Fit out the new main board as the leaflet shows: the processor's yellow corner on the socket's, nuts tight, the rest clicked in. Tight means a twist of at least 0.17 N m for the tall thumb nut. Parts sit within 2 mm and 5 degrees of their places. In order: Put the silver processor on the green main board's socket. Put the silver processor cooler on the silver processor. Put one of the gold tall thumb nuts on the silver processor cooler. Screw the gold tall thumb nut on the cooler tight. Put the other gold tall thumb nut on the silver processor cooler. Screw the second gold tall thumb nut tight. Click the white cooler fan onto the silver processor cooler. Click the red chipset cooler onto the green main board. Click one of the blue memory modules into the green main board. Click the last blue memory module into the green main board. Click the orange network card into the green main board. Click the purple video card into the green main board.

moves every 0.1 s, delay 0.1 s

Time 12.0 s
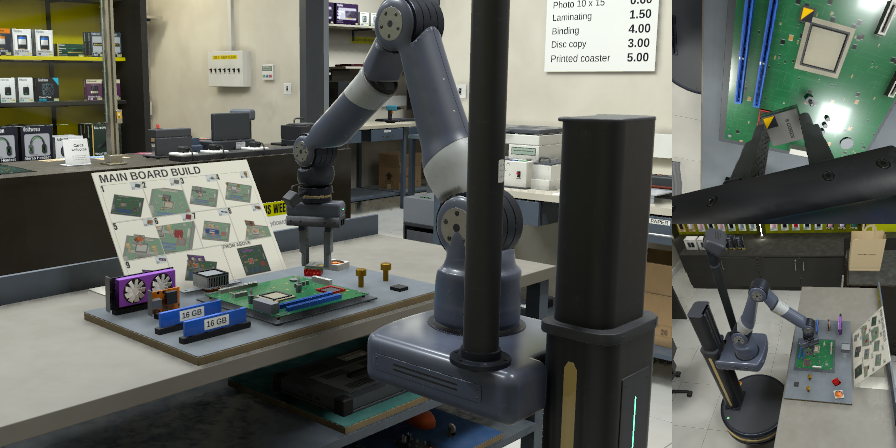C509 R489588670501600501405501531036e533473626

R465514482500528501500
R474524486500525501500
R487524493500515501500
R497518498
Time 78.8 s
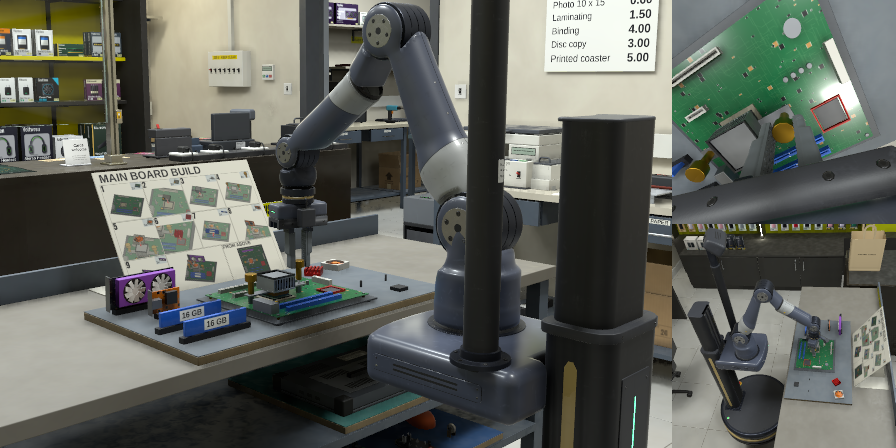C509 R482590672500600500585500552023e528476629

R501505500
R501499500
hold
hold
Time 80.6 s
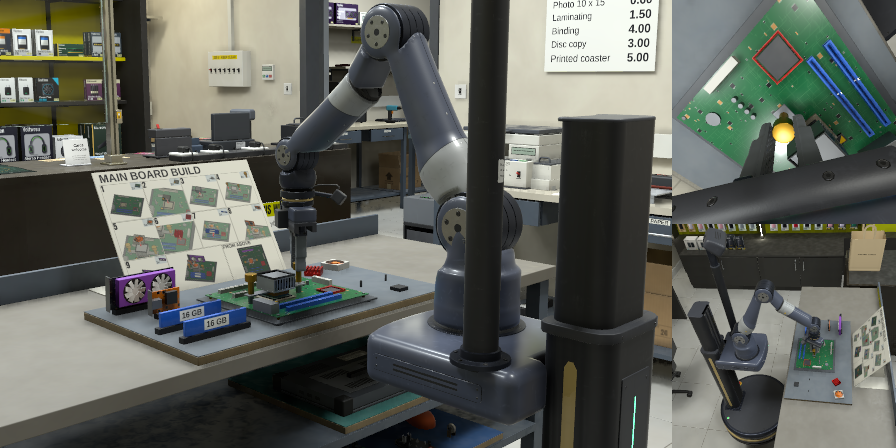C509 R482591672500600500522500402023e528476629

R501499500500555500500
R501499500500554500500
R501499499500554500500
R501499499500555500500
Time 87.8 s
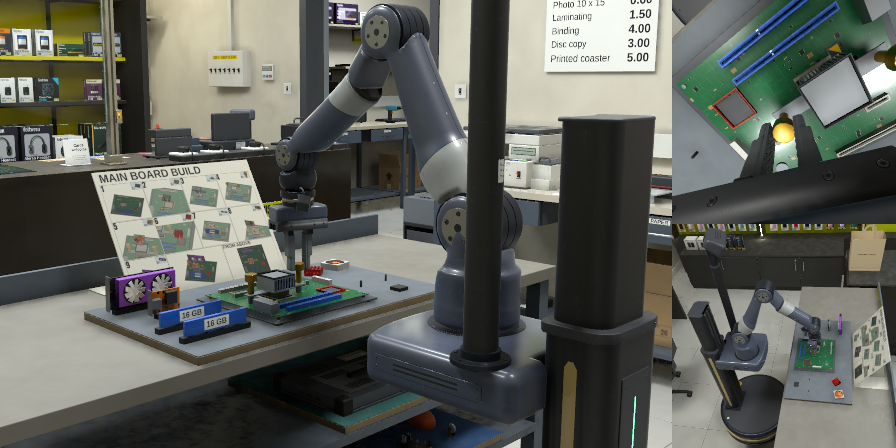C509 R482591672500600500407500462023e528476629

R501499500500552499500
R501499500500552499500
R501499500500552500500
R501499500501551500500
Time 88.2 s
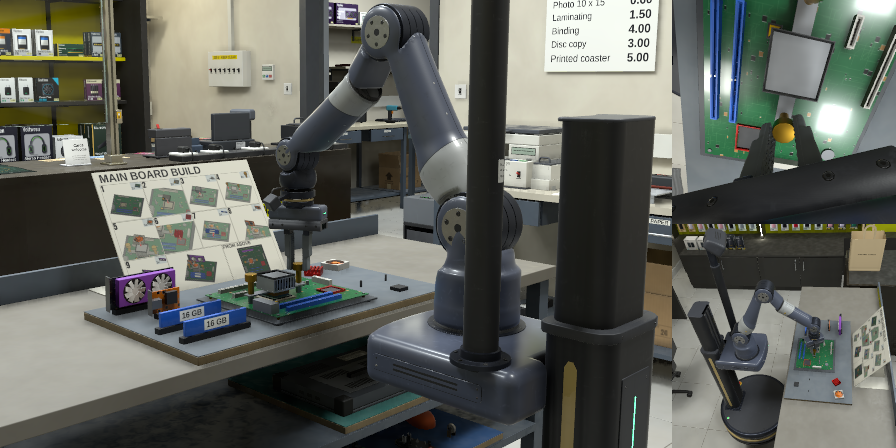C509 R482591672500600500408500539023e528476629

R501499500500551499500
R501499500500552499500
R501499500500552500500
R501499500500551500500
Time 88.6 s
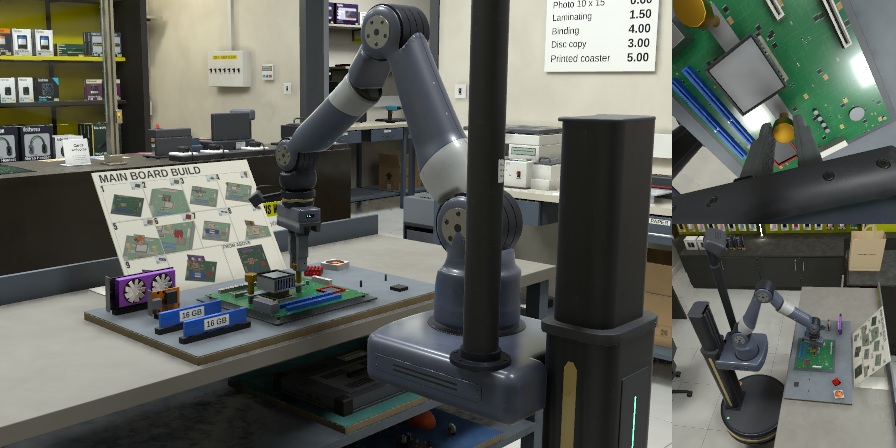C509 R482591672500600500462500592023e528476629

R501499500500550499500
R501499500500551499500
R501499500500548500500
R501499500500531500500
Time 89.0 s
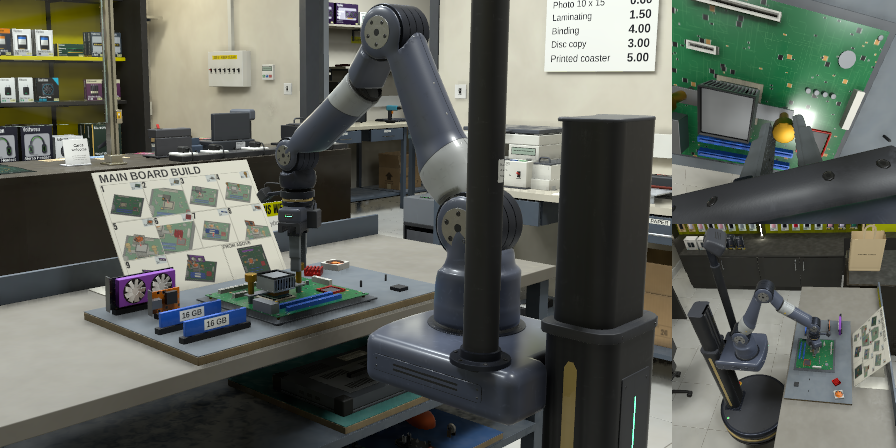C509 R482591672500600500536500593023e528476629

hold
hold
R501499499500500500500
hold
R501499499500497500510
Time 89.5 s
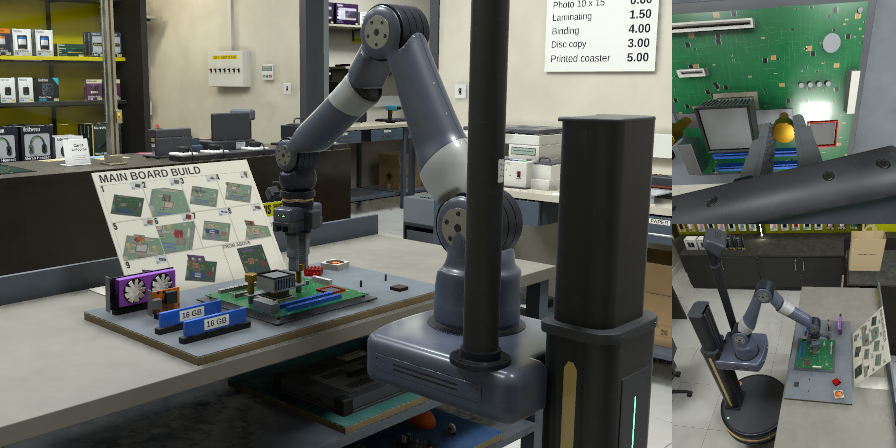C509 R482591672500600500552500585023e528476629

R501499500500478500509
R501499500500459500500
R501499500500450500500
R501499499500448500500
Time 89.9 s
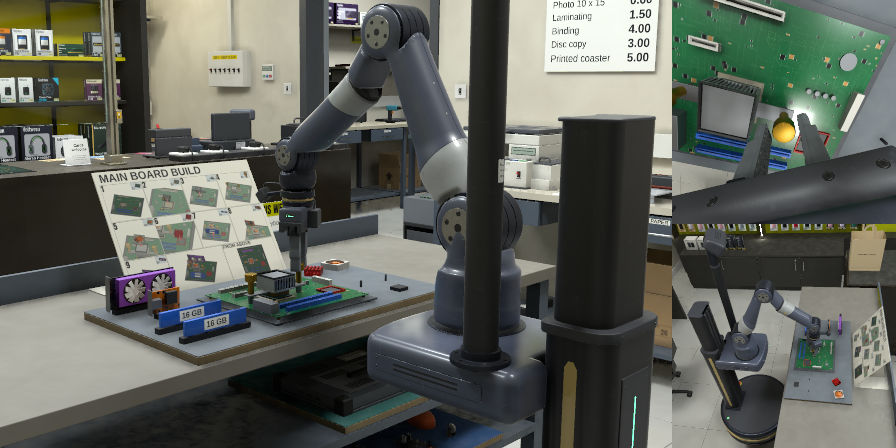C509 R482591672500600500503500600032e528476629

R501500500500449500500
R501500500500448500500
R501499500500448500500
R501499500499449501500
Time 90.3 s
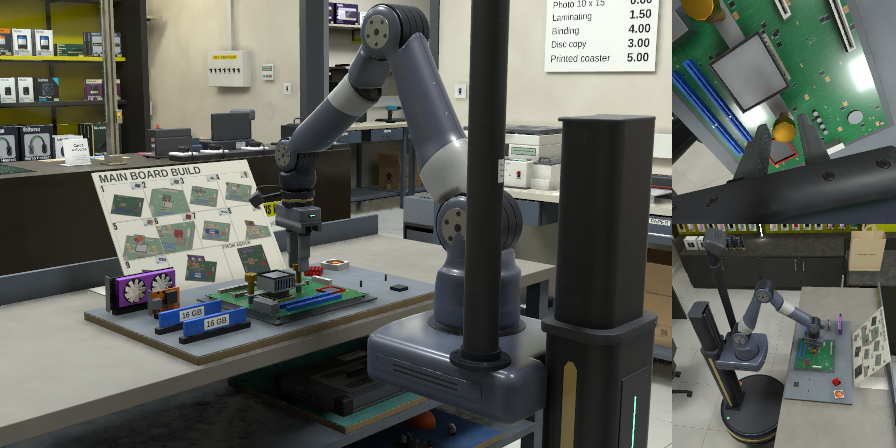C509 R483591672501600501440500580032e528476629

R501500500499448500500
R501500500500449500500
R500499499500449500500
R501499499500449500500
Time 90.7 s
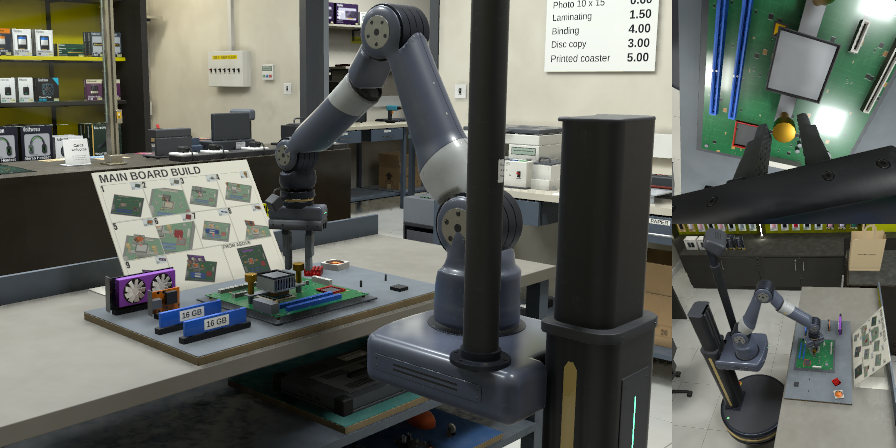C509 R483591672500600500401500514032e528476629

R501499500500448500500
R501500500499449500500
R501500500499449500500
R501500500500449501500
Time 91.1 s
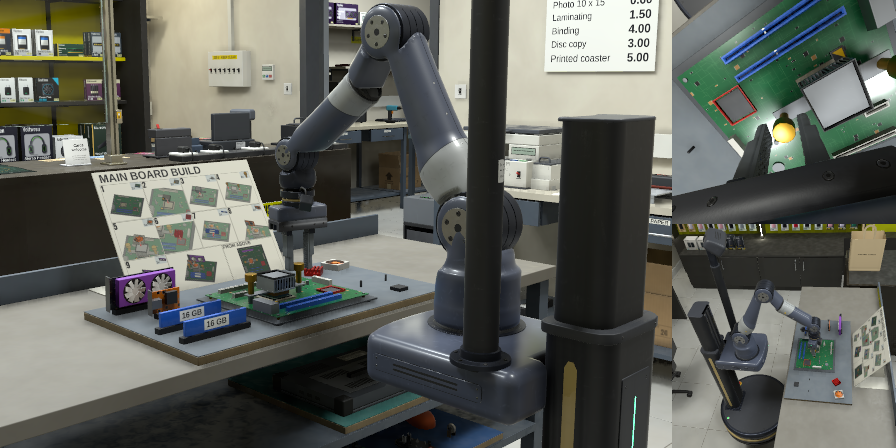C509 R483591672501600500420501440032e528476629

R501499500500448501500
R501499500500448500500
R500499500500449500500
R500500499500448500500
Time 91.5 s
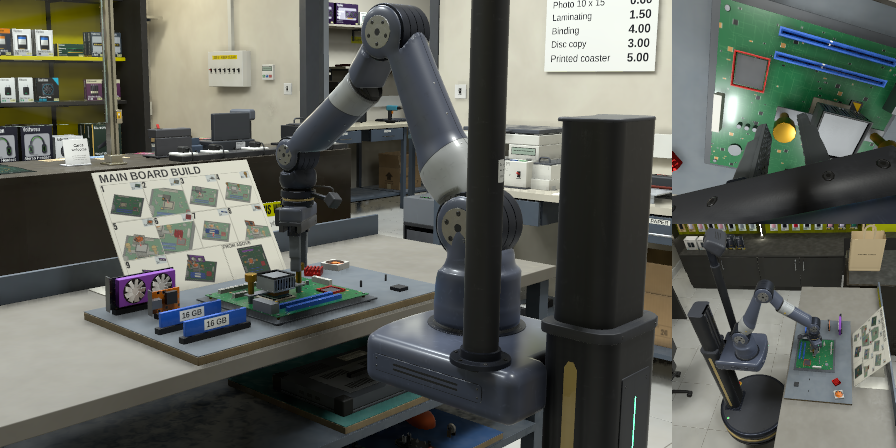C509 R483591672500600500486500401032e528476629

R501500500500449500500
R501499500500449500500
R501499500500449500500
R501499500500448500500
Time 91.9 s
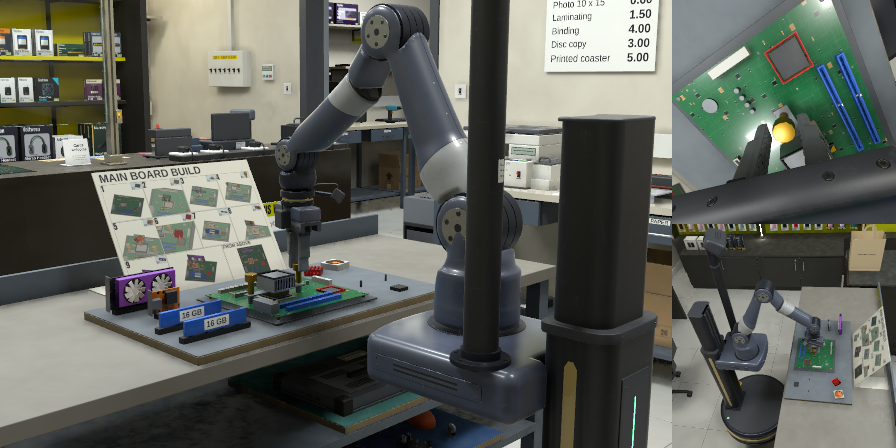C509 R482591672501600500559500419032e528476629

R501500500500448500500
R501500500500449501500
R501500499499449500500
R501499500500448500500
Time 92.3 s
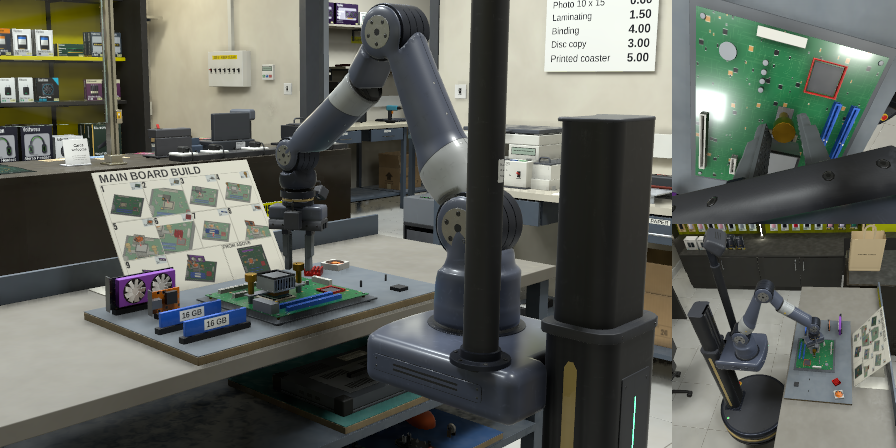C509 R483591672500600500599500484032e528476629

R500499500500448500500
R501499500500452500487
R501500500500472501500
R501499500500496501500
